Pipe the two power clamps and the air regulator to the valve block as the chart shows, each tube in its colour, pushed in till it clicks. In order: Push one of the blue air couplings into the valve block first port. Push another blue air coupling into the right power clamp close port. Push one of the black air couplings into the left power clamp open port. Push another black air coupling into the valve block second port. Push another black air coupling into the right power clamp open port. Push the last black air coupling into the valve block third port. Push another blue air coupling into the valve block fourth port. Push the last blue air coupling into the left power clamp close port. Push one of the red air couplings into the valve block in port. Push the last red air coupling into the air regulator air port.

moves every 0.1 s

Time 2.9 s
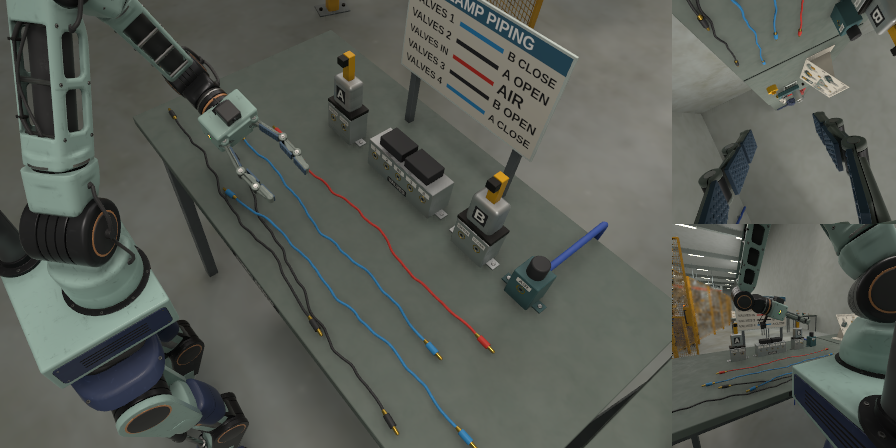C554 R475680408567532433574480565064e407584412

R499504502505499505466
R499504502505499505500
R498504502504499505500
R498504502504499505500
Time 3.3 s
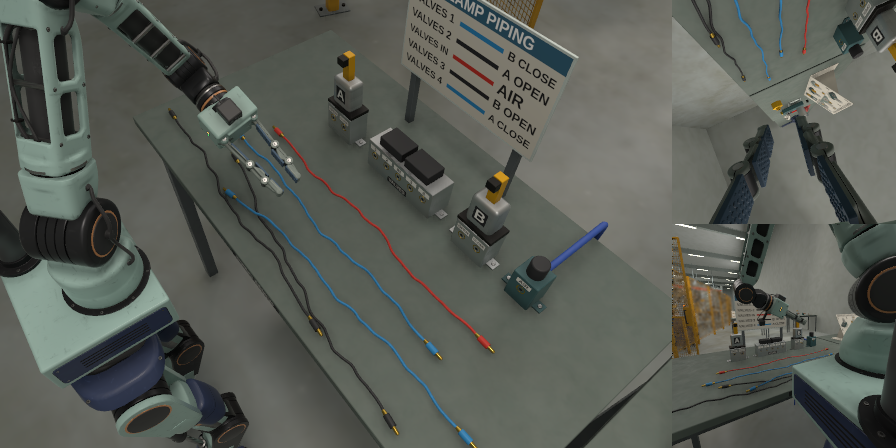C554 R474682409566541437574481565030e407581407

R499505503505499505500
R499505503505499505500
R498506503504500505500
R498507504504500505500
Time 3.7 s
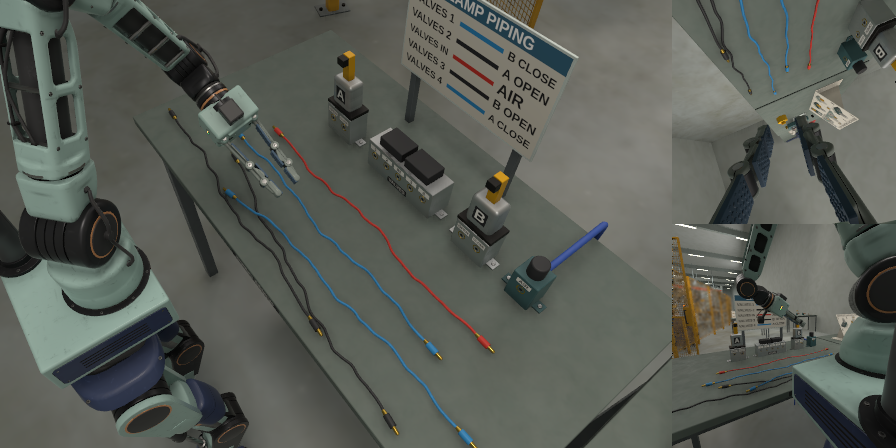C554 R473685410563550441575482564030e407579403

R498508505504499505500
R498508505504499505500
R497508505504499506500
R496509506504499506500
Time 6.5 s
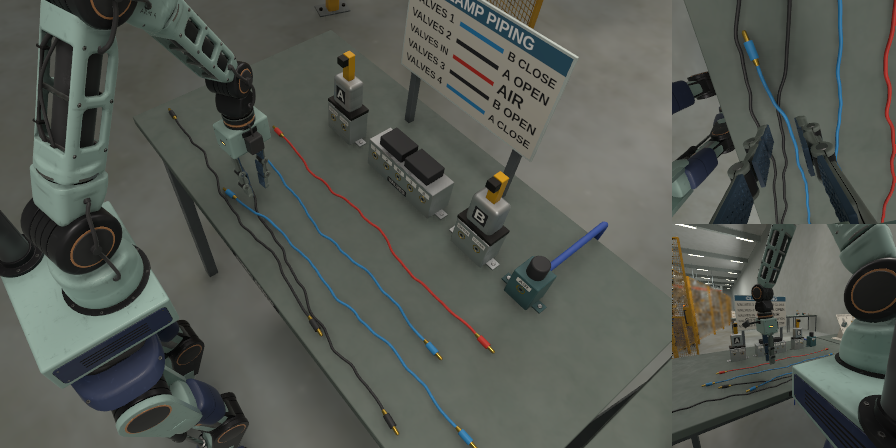C554 R453723442503600496575500566030e426582400

R492510506507499510500
R492510505507498510500
R491510505508498509500
R490510505508499509500
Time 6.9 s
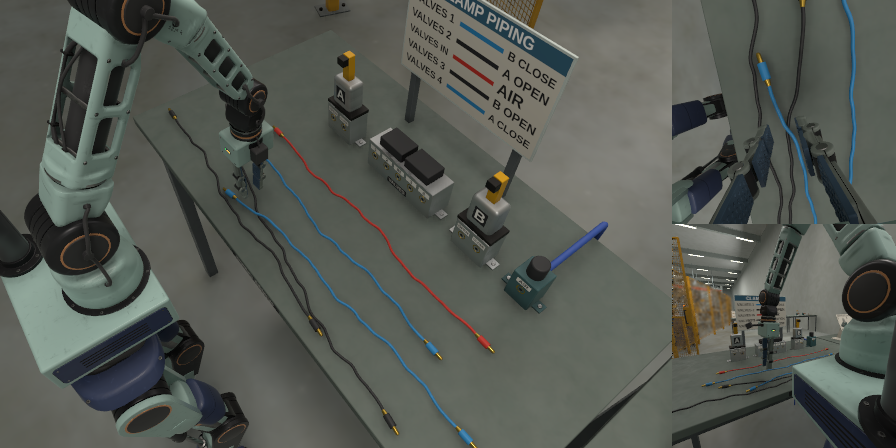C554 R450728444489599507574503568030e435584396

R489511506508499508500
R488512508508498508500
R487513510509499507500
R485514513509500507500
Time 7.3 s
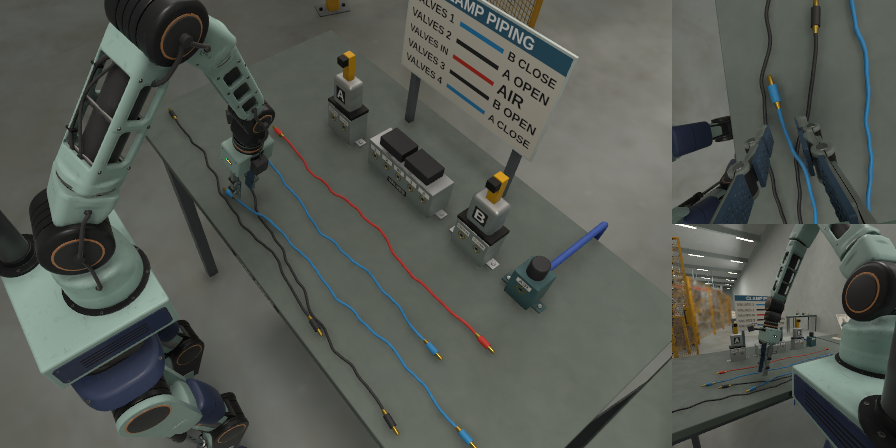C554 R444733448478596519572503569030e447590392

R484515516509500505500
R485515519508500504500
R491509512505500502500
hold
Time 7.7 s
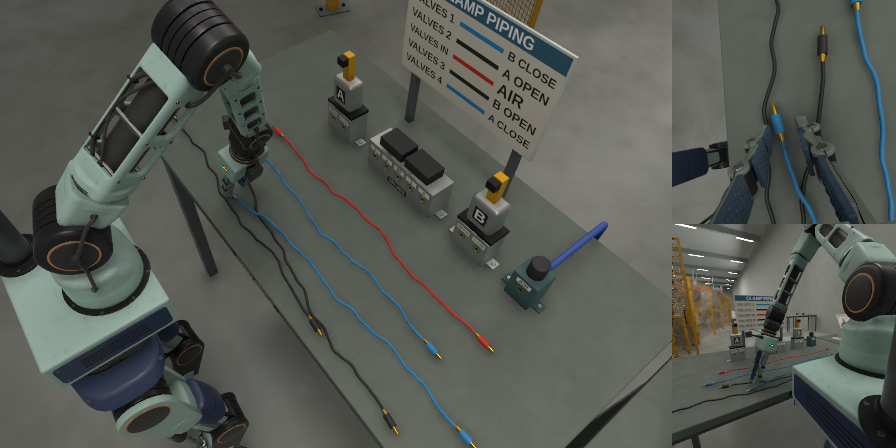C554 R439739454472592528572500570030e457597392

R499500500
hold
hold
hold
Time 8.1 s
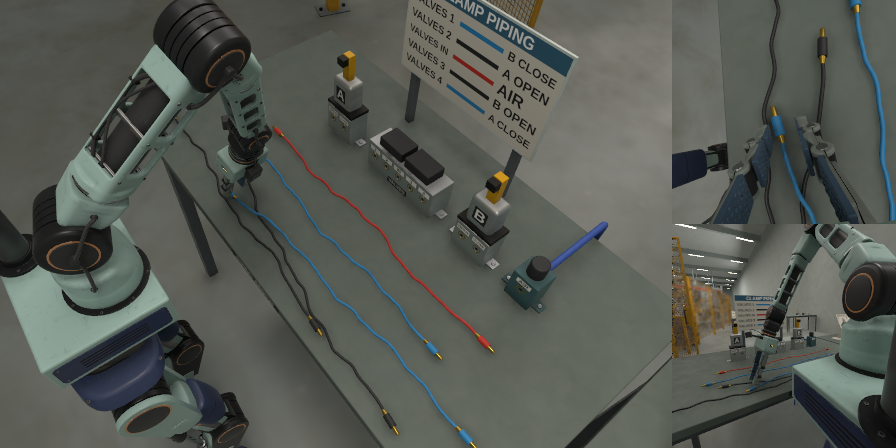C554 R439739454473592529572500570030e457598391

R501501498500500501491
R502502497
R503502496500499500500
R503501496
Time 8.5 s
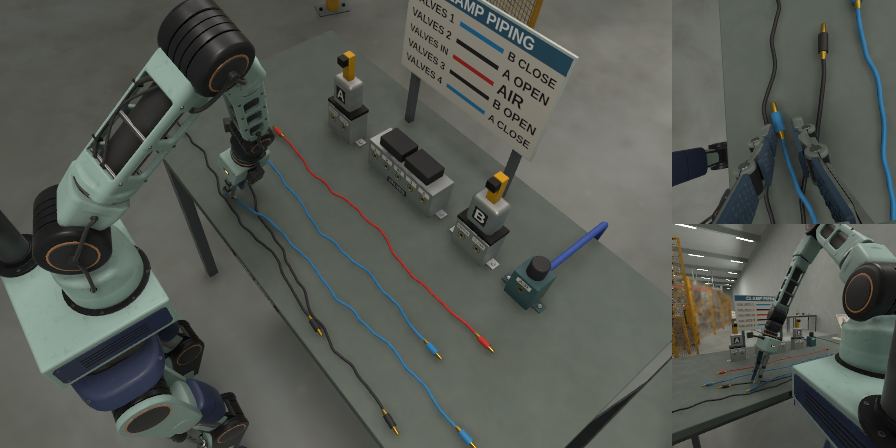C554 R439739453472592529571500570021e459598390

R503502495500499500500
R503502495500499500500
R503502496500499500500
R503502496500499500500
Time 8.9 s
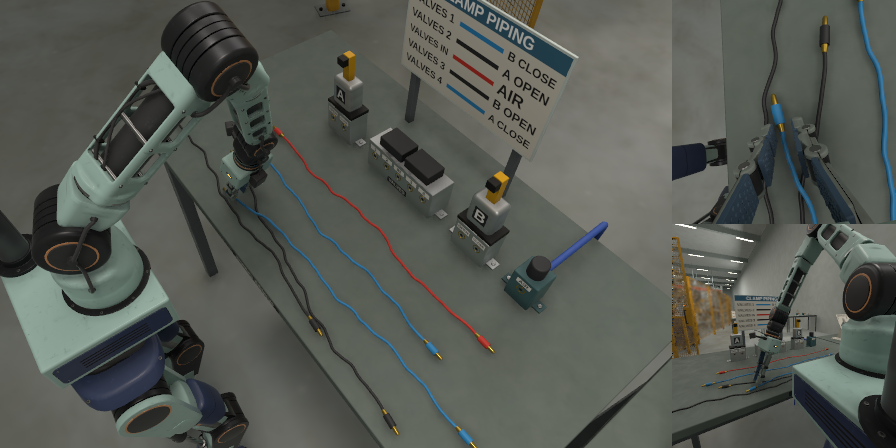C554 R441740451471591528570500571021e460599389

R503502496500499500500
R503502495
R503502495500499500500
R503502495
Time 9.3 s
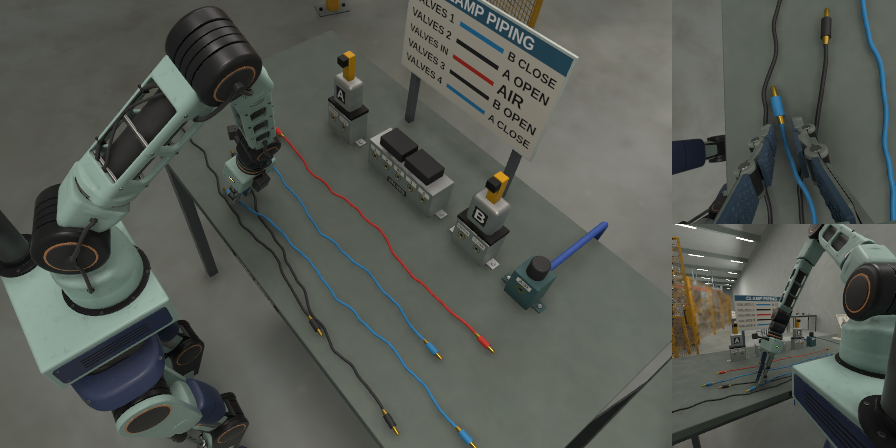C554 R442741449471591528569500572021e461600387

R503502496500499500500
R502503497
R500504499
R499505501
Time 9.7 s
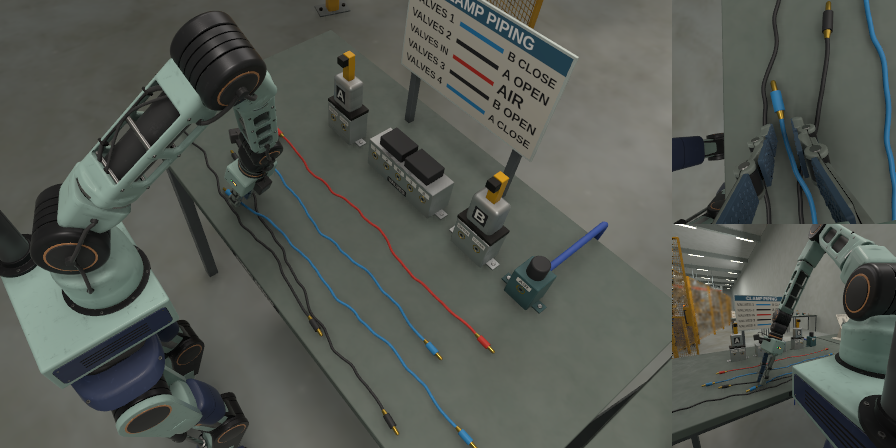C554 R442743448470591528569500573021e462601387

R499505502
R499505502
R498505502
R498505502
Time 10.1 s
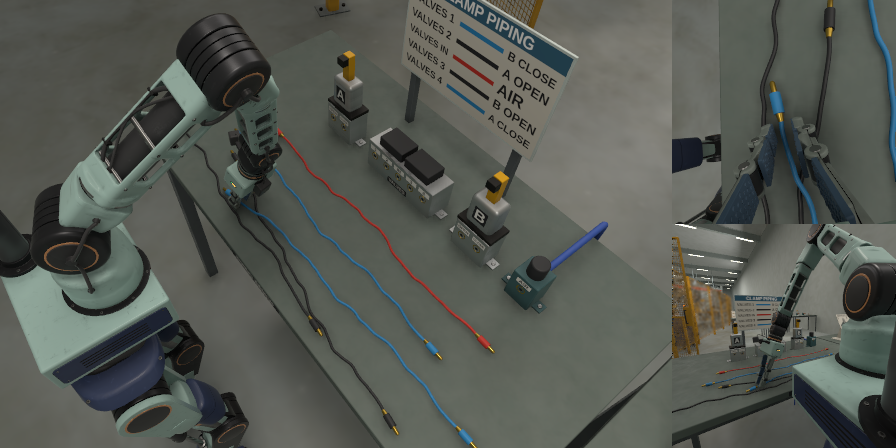C554 R442745449471591528569500573021e463603388

R498505502
R498505501
R499505501
R500500500
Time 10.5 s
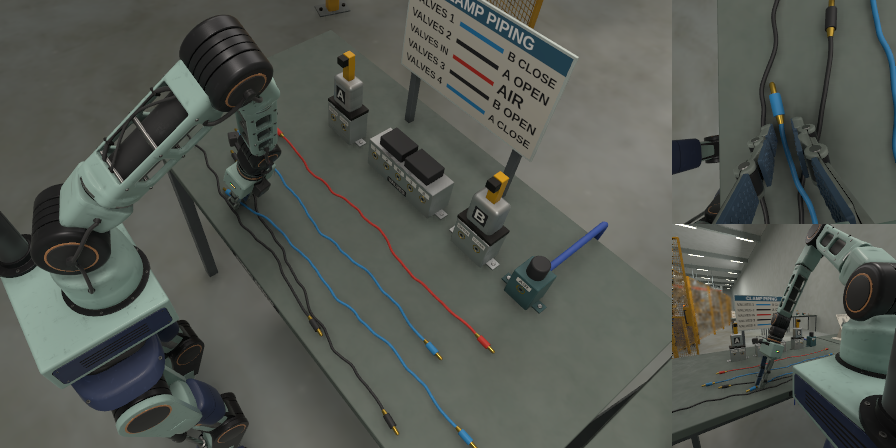C554 R441746449471591528569500573021e464604390

hold
hold
hold
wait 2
R495500504
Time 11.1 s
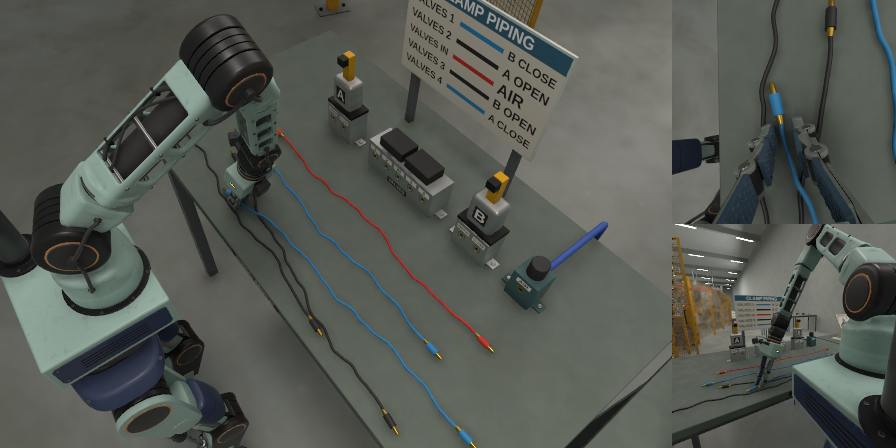C554 R441746449471591528569500573021e464604389

R490499509
R487500512
R488500511
R492500507
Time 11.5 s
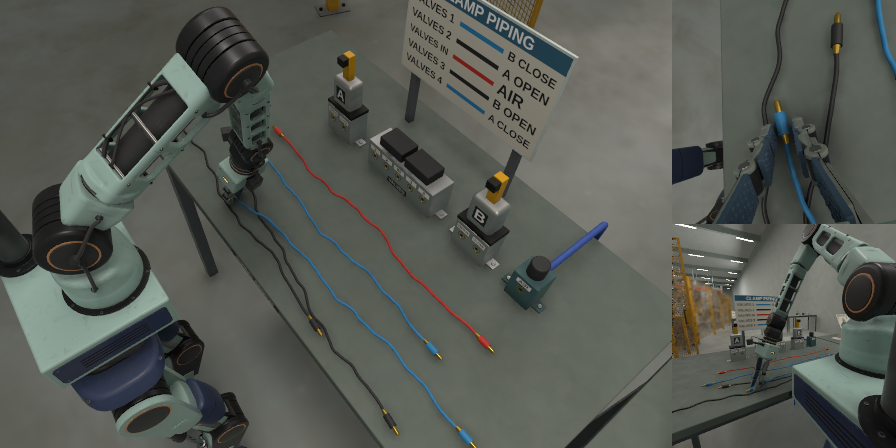C554 R437746454471591528569500573021e462604394

R495500505
hold
R500501501500500500479
hold
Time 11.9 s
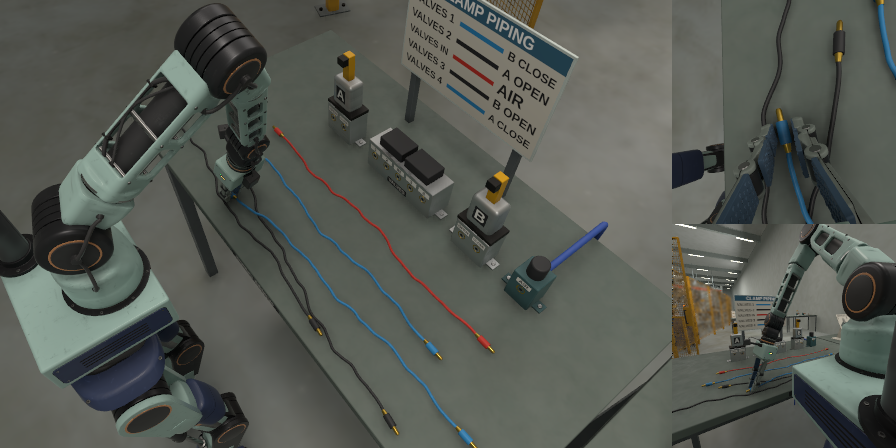C554 R435746455471592528569500573021e462604395

hold
hold
hold
hold
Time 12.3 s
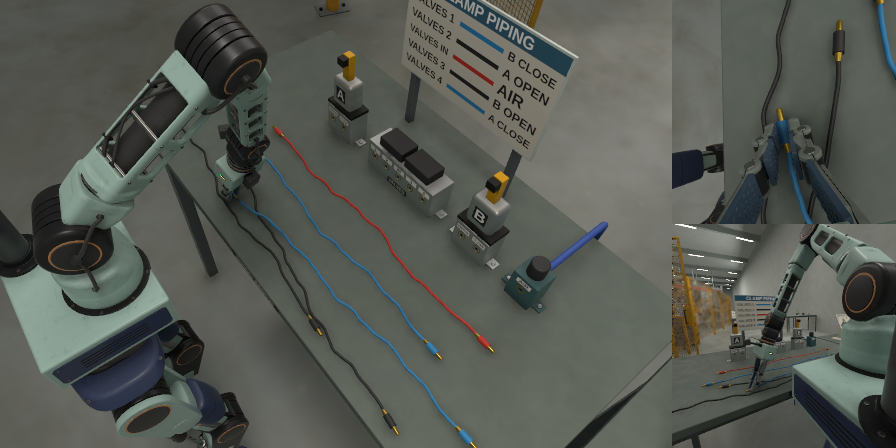C554 R435746455471591528569500573012e462604395

hold
hold
R500484500500501500500
R500469500500504500500
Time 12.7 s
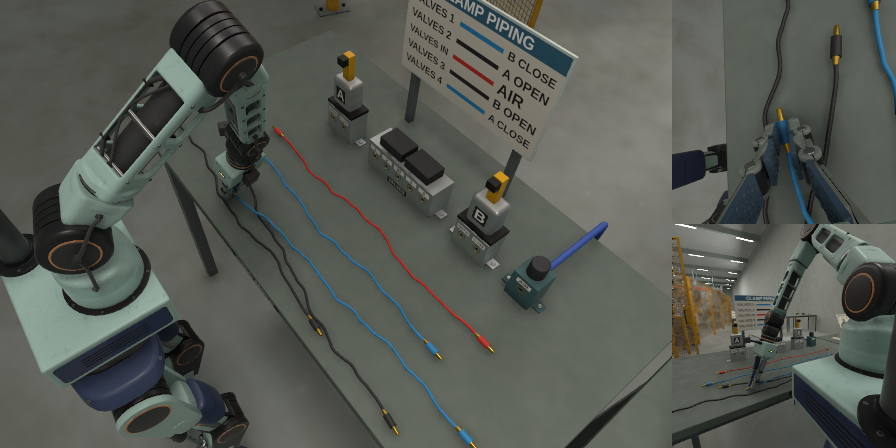C554 R436742455471592528570500571012e460602394

R501464500500509500500
R504468501500515501500
R510471502500517501500
R513474503500517501500
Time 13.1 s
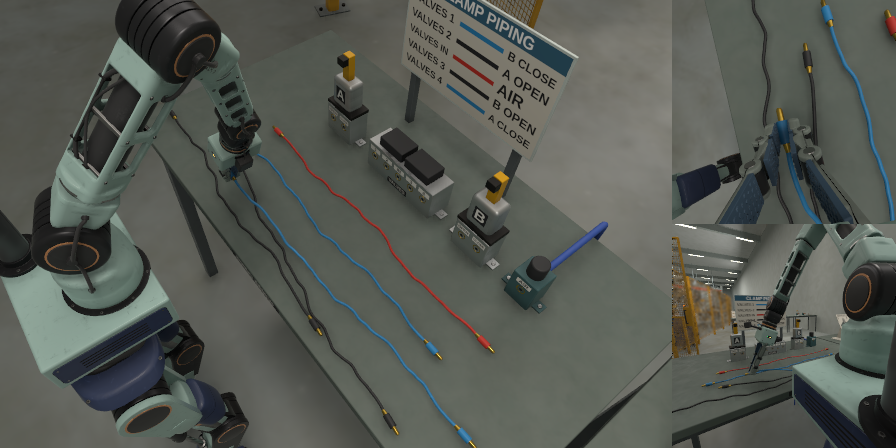C554 R439728455478591534584500554012e450590386

R518480504500517500500
R523485505501518500500
R526489506501518500500
R528493506500517500500
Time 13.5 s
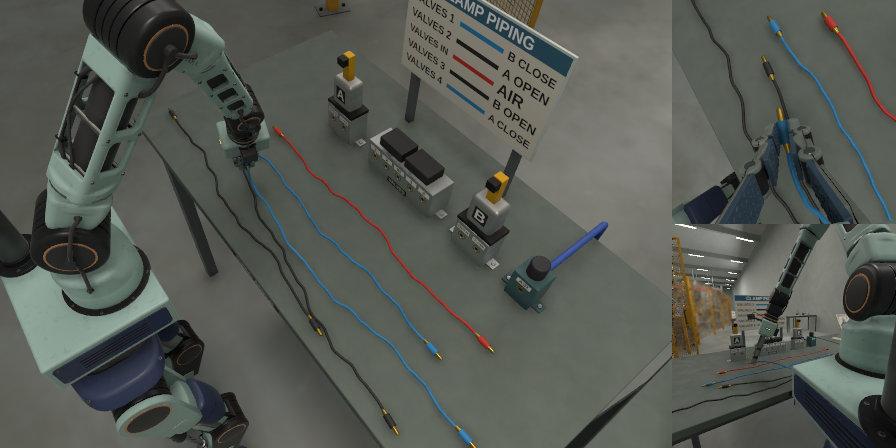C554 R449721457488591539596500530012e444585383

R529497506500517500500
R529499506501517500500
R530499506501518500500
R529499506500518499500
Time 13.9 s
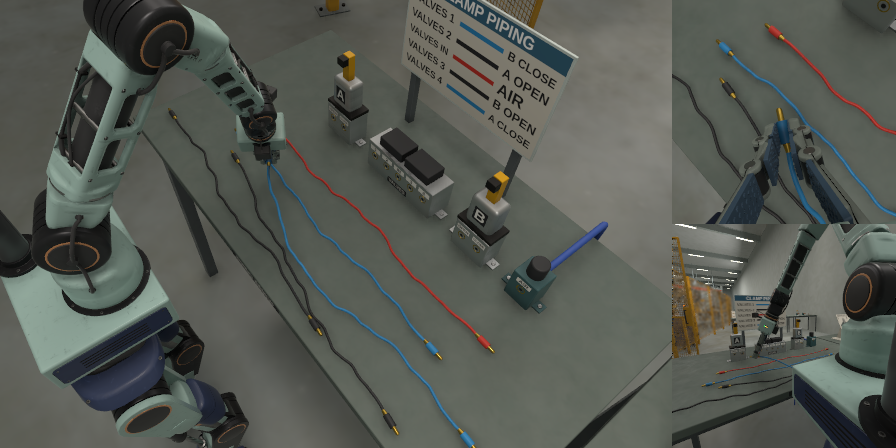C554 R462721460498591542600501504012e443585384

R528500506500518499500
R529499506500518499500
R530499506500518500500
R529499506500517500500
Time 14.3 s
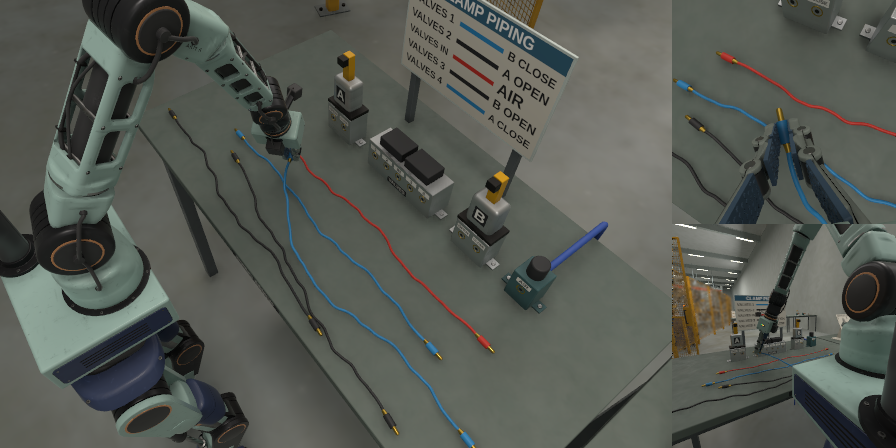C554 R475721462509591541597501477012e441585390

R529500506500518499500
R529500505501518499500
R528500505501517499500
R528500506500517499500
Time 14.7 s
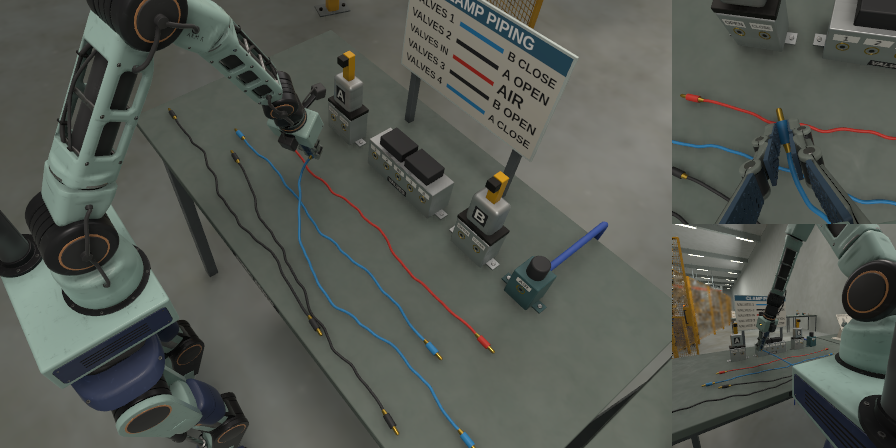C554 R487721465520590538588500452012e439587397

R529501506500518499500
R528503506500518499500
R528506506500518499500
R527510507500518500500
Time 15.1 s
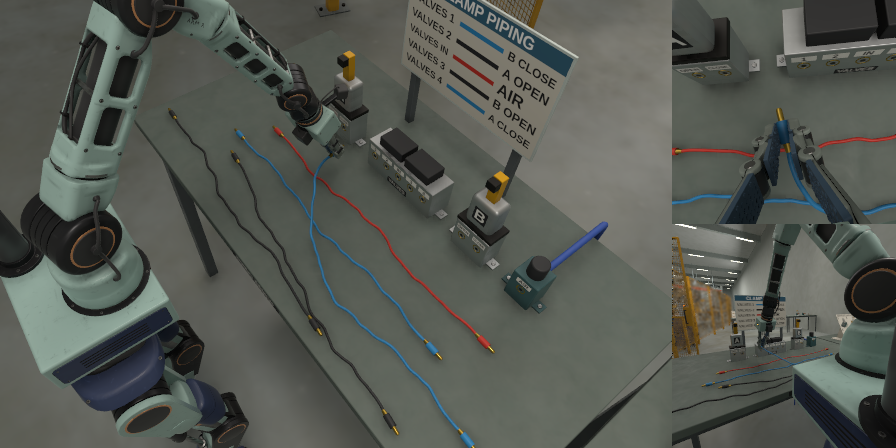C554 R500723467530590531571500430012e435591409

R524519509500516499500
R521528509500513499500
R519528511
R516523511
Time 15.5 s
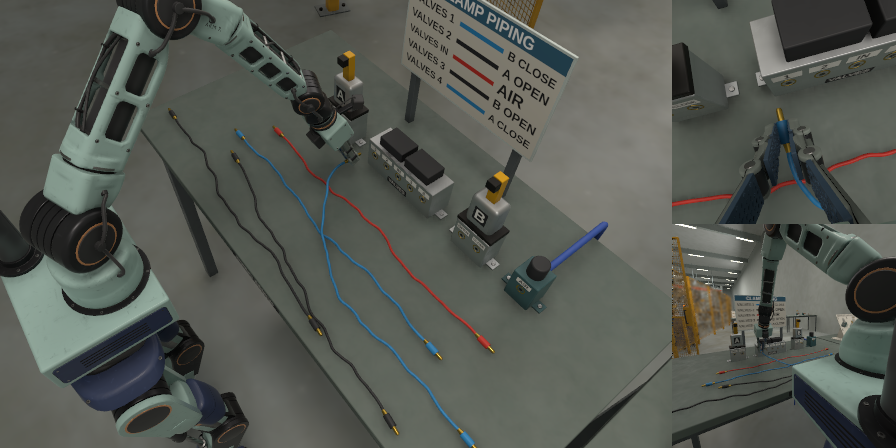C554 R509733472535590525560499420012e437601422

R509512507
hold
hold
R500500499500501500500
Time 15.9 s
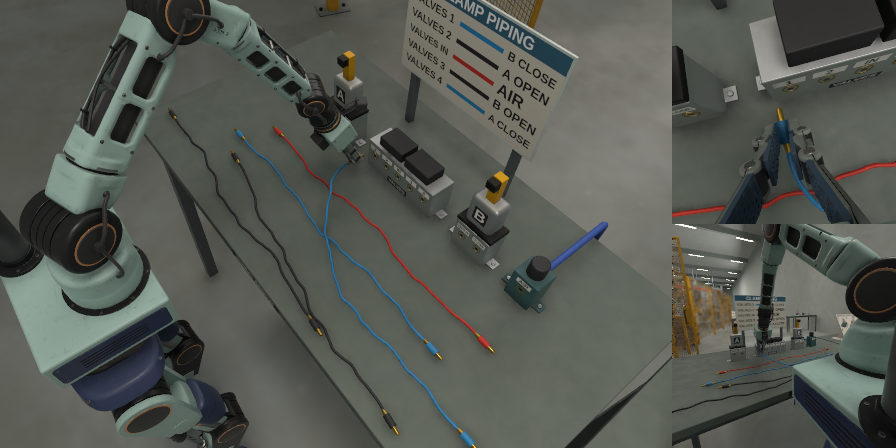C554 R511735473535590526560500420012e439605424

hold
hold
R501500497
R502501494
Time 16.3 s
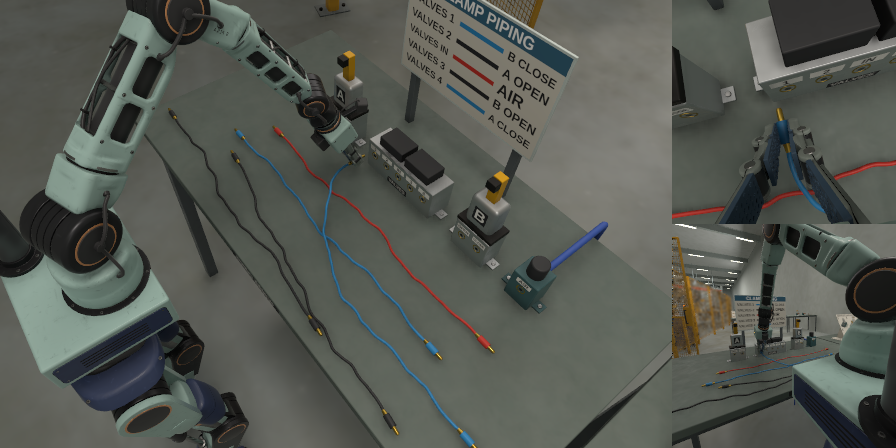C554 R511735472535590525560500420012e439605424

R502501495
hold
hold
hold
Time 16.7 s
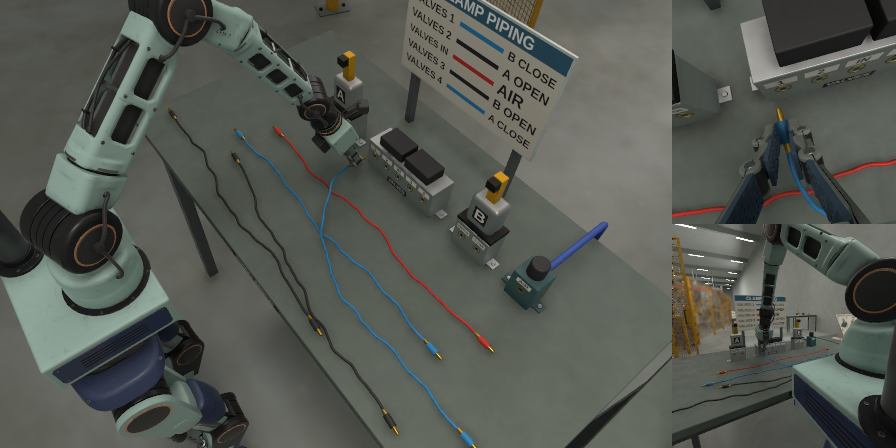C554 R511736471535590526560500420012e440604423

R507500499e501502502
R513499498
R513499501
R509500504
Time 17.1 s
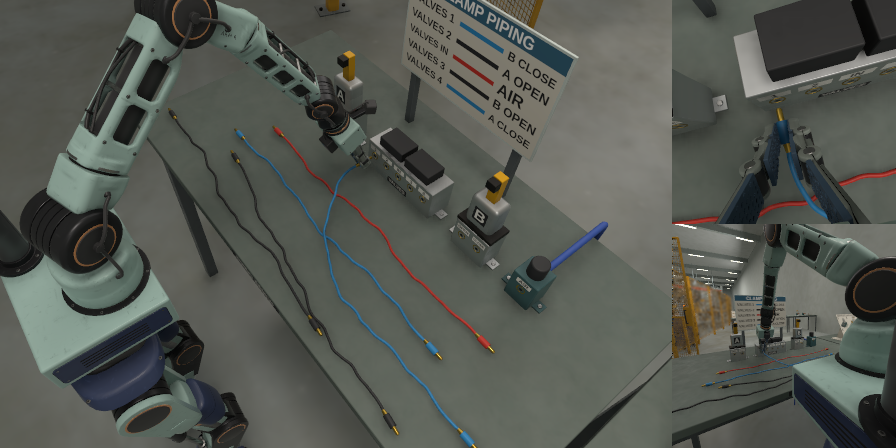C554 R516735471535590526560500420012e441606423

R507500505
R506500505
R506499505
R506499505501500499500
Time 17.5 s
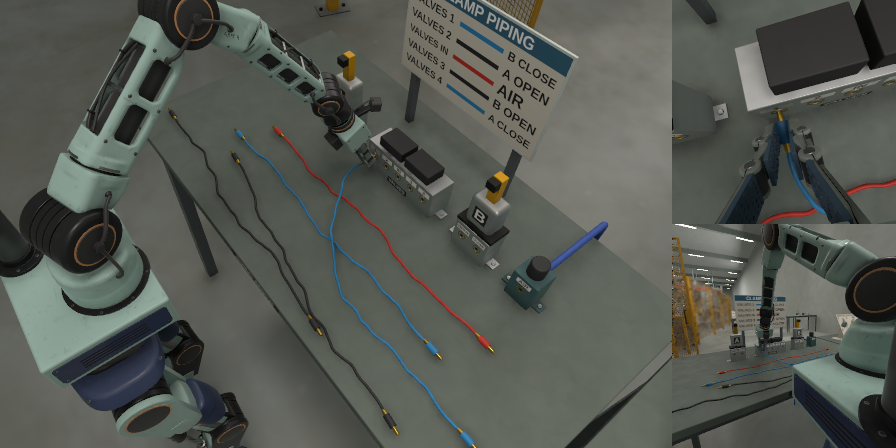C554 R518736473535590525559500420012e442608425

hold
R503499504
hold
hold
R504498505
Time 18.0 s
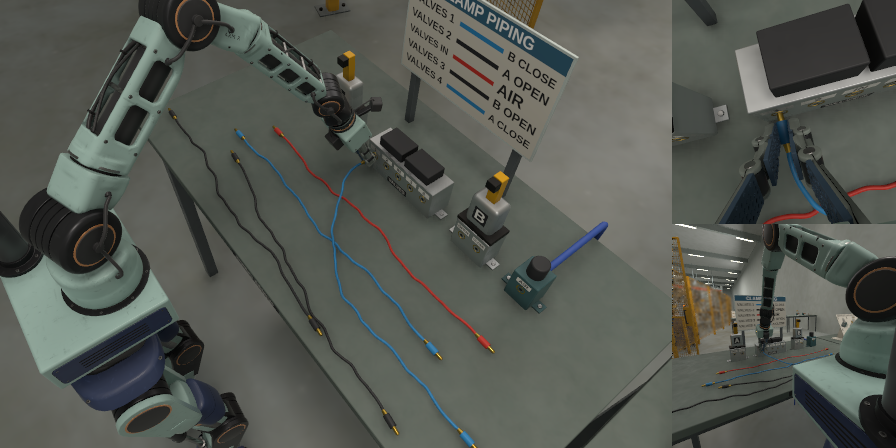C554 R519736473535590525559500420012e442608425

R506498506
R508498507502500498500
R509498508503500497500
R512497510503500497500
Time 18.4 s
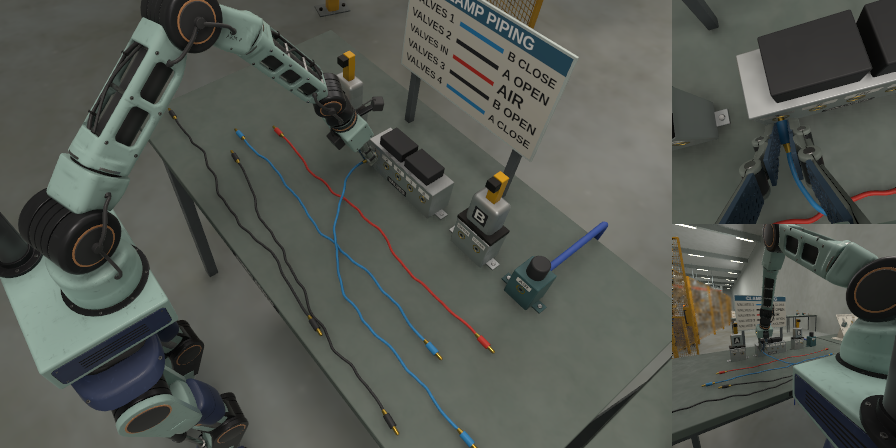C554 R520736474535590526559500419012e443609425

R514496512503500496500
R513496511
R511497510502500496500
R507497507501500499500
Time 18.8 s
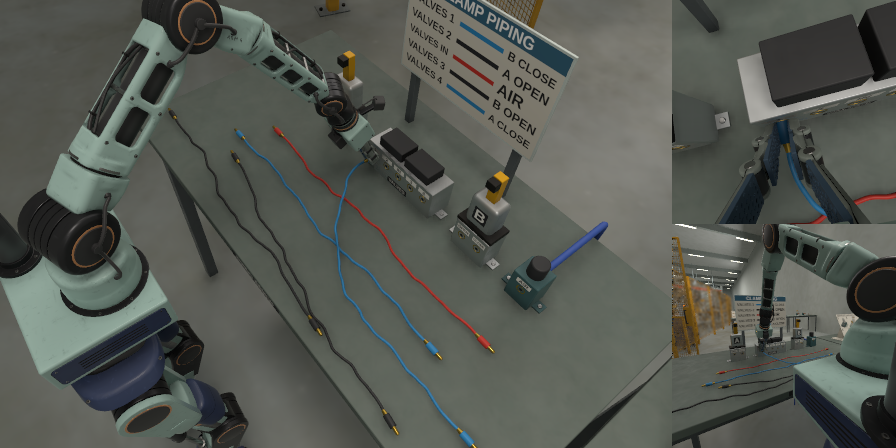C554 R521736475536590526559500419012e443610426

R503498503500500500500
R500499501500500500500
R499499500500500500500
R498500500
hold
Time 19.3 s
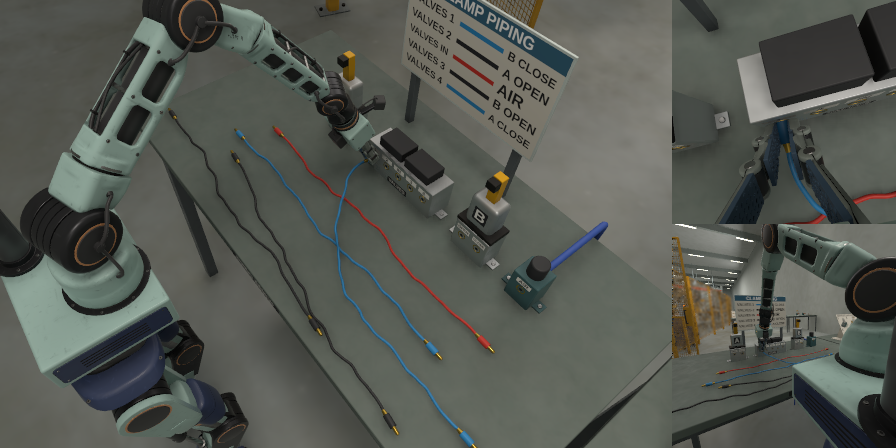C554 R521736475535590526559500419012e443609426

hold
R498500500499500501517
hold
R499499500500500500500
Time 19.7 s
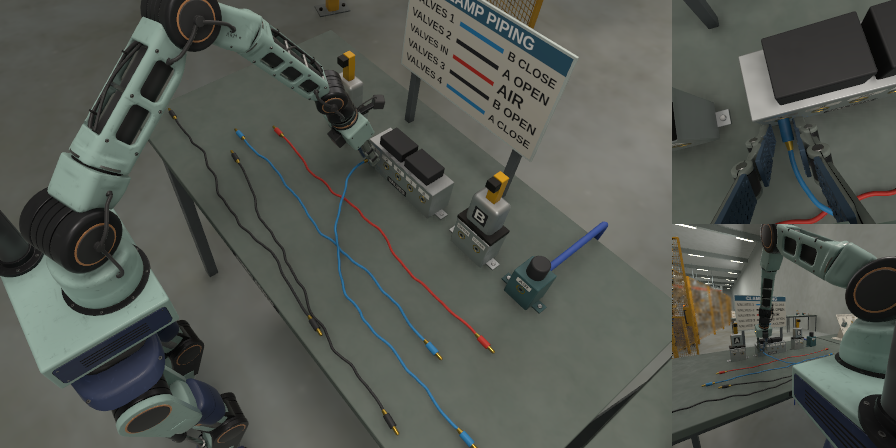C554 R520736475535590525559500420030e442610427

hold
R498492497
R492478493
R489467483500502500500
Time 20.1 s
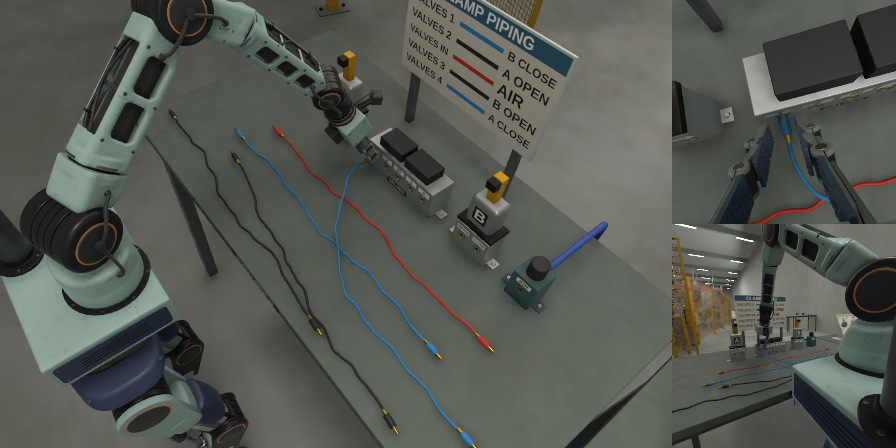C554 R518729472535590525559500419029e440606425

R491465471500505500500
R498475461500509501500
R506489453499512501500
R511498448499514501500
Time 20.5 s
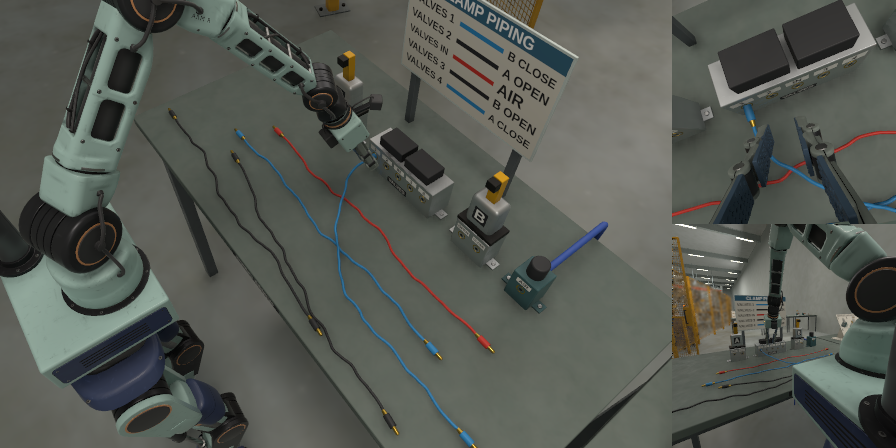C554 R518720455538590520547500412030e434595417

R513502447500515500500
R514502448500515500500
R513503448499515500500
R513503449499515500500e503500496
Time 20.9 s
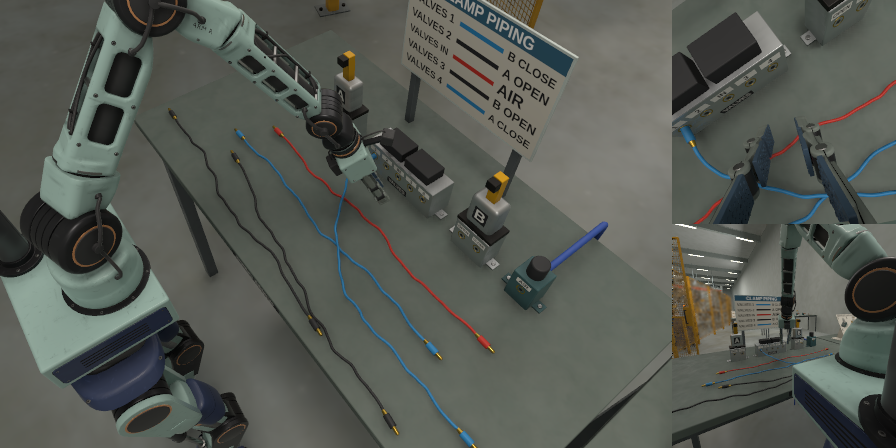C554 R523721431542590511525500403029e436592411

R512503449499515500500
R513502448500515500500
R513502447500515500500
R513503449499515500500
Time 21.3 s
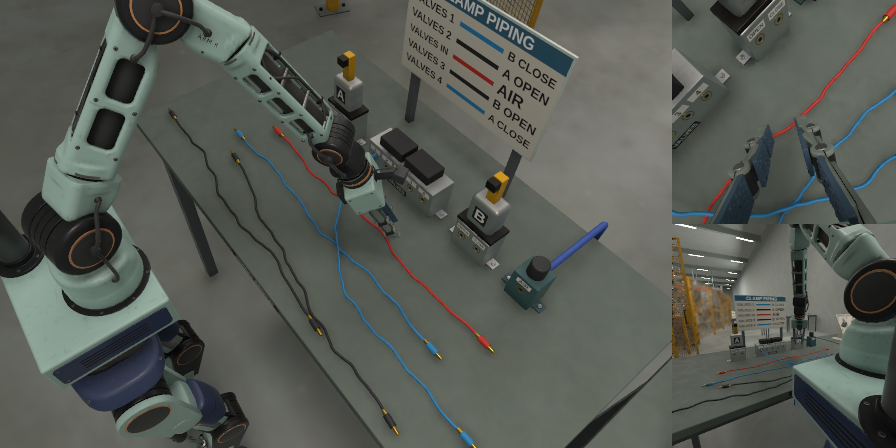C554 R529722408543590501503500400029e440592407

R513503448499515500500
R513502449500515500500
R513502448500515500500
R513503448499515500500
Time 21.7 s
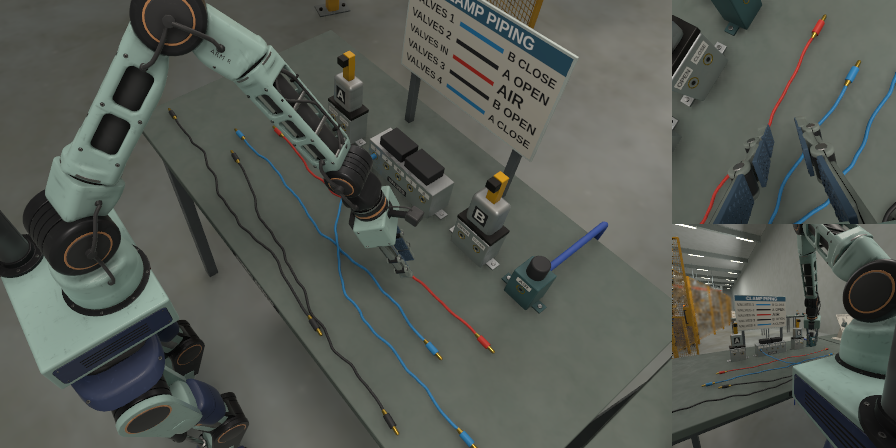C554 R534723386542590492480500402029e446594403

R512503448499515500500
R513502448500515500500
R513502449500515500500e518513497
R513502448499515500500e519516499
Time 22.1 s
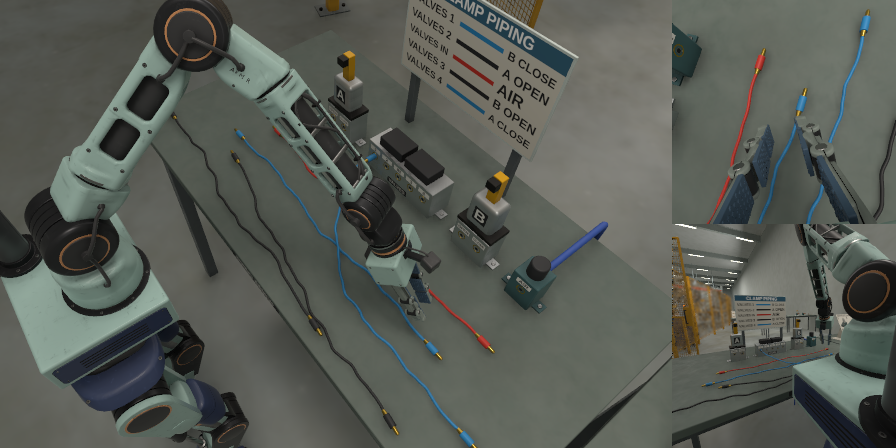C554 R540724363539590482458500409029e454598400

R513502449499515500500e520516496
R513502448500515500500e521518494
R512502448500514500500
R512503449499514499500
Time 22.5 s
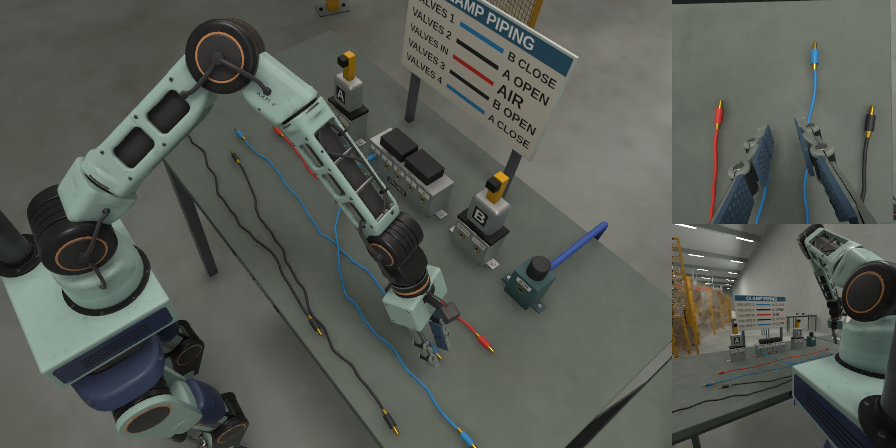C554 R545725340533591474439500420029e463606398

R513505449499515499500
R515512452500515500500
R516522458500513500500
R515529467499510499500
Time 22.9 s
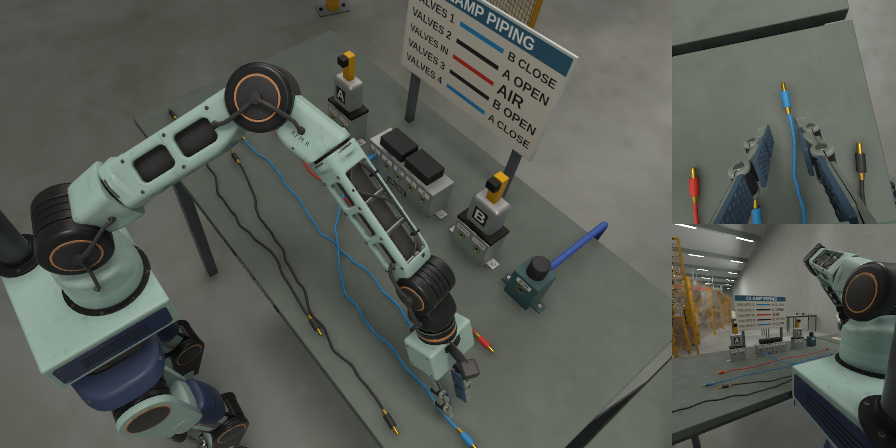C554 R551732320527591468424499435029e474619392

R512530477
R508521489
R504509496
hold
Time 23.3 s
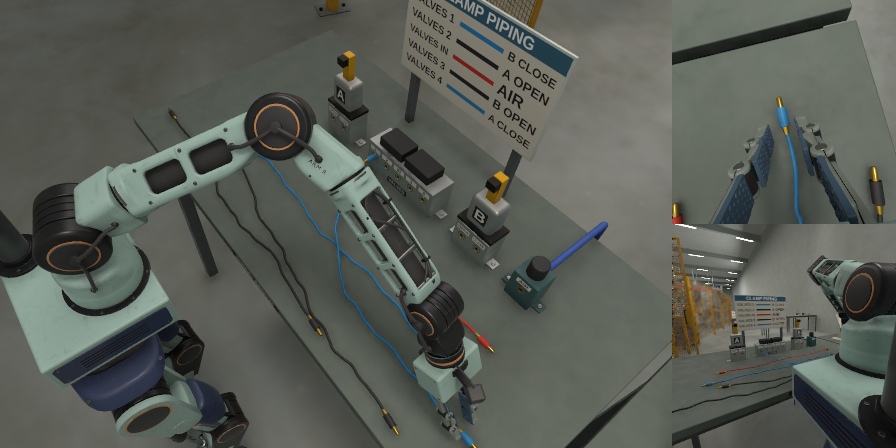C554 R554740315527590466423499437029e480628387

hold
R503506497500501500500
R507513494
R506514494
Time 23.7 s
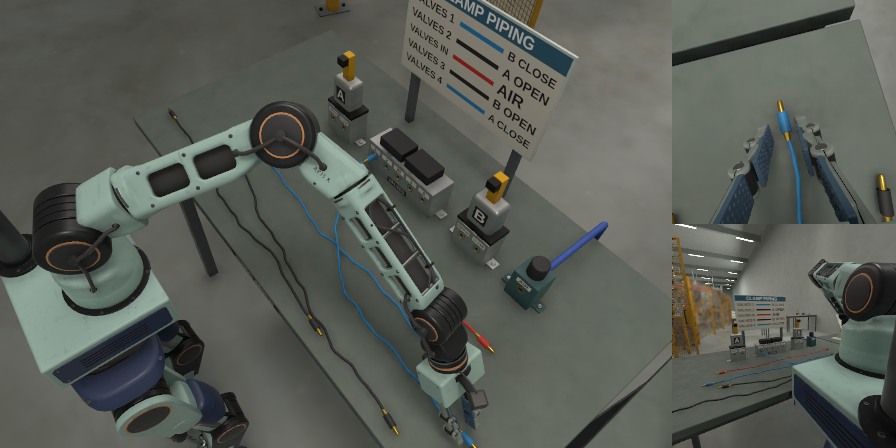C554 R556743314526590466422499437029e481631386

R504511496
R502506498500500499500
R500504500
R500502501
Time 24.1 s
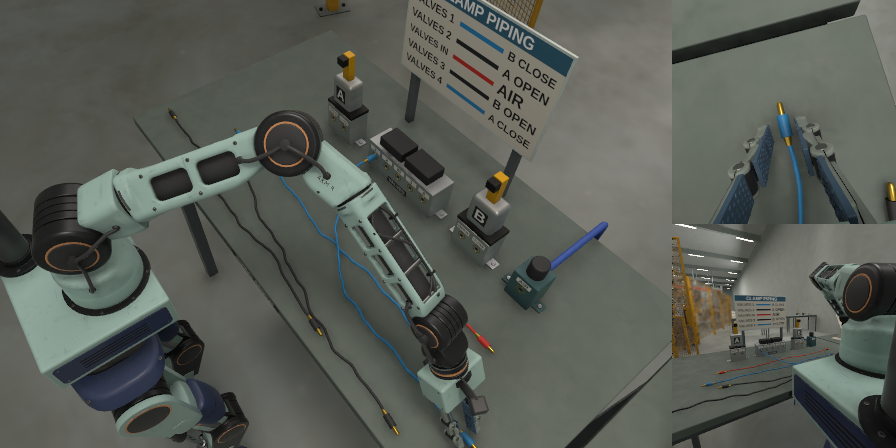C554 R557746313527590466422500438029e482633384

R500501500
R500501500500500500470
hold
hold
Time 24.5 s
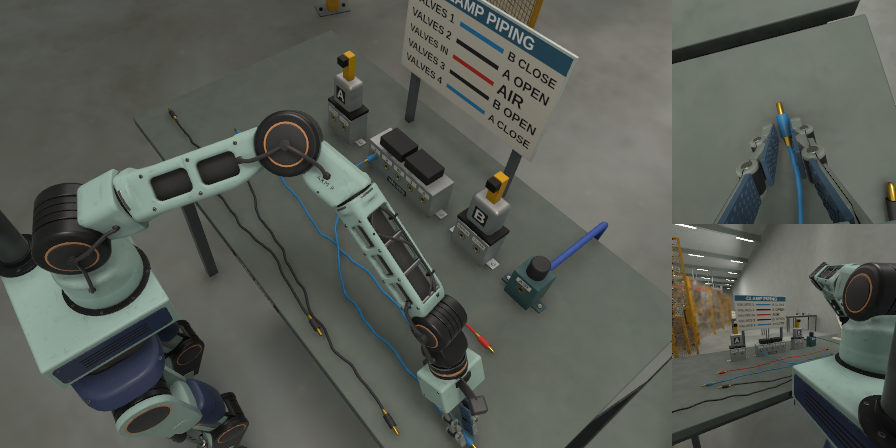C554 R557746313527590466422500438014e482634384

hold
hold
hold
hold
